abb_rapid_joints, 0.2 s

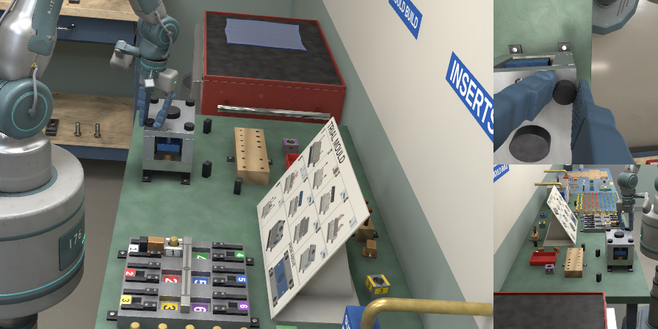R joints -59 18 129 8 35 -31, 214 347 155, -9 1 -100, -99 11 9, 24. Torso joints 276. Base. Camera 657 -1261 967, -10 87 -48, 98 17 11
MoveAbsJ [-59.2,18.0,129.0,7.7,35.3,-31.1], vmax, fine, tool0;
g_MoveTo 23.6;
Set_torso [275.8];
Set_base [0.0,0.0,0.0];

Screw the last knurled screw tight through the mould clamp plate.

MoveAbsJ [-59.0,17.4,129.8,9.0,32.3,-2.0], vmax, fine, tool0;
g_MoveTo 0.2;
Set_base [0.1,0.0,0.0];
